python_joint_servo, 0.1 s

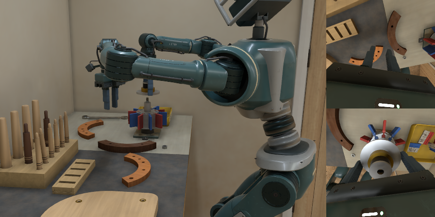R joints 94 19 -84 81 -87 98 20, 506 -60 941, -1 1 -100, 67 -74 -1, 99. L joints 101 45 -94 94 98 -94 44, 490 217 936, 0 1 -100, -10 -99 -1, 30. Torso joints 307. Base. Camera -347 1281 1271, 49 -84 -25, -86 -50 1
right.servo_j([1.642, 0.336, -1.458, 1.406, -1.519, 1.713, 0.343])
right.gripper.move(0.099)
left.servo_j([1.760, 0.777, -1.637, 1.647, 1.706, -1.633, 0.767])
left.gripper.move(0.030)
torso.move(0.307)
base.move(0.000, 0.000, 0.000)

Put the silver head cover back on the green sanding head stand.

right.servo_j([1.630, 0.343, -1.467, 1.399, -1.535, 1.698, 0.326])
right.gripper.move(0.087)
left.servo_j([1.760, 0.778, -1.637, 1.649, 1.706, -1.633, 0.767])
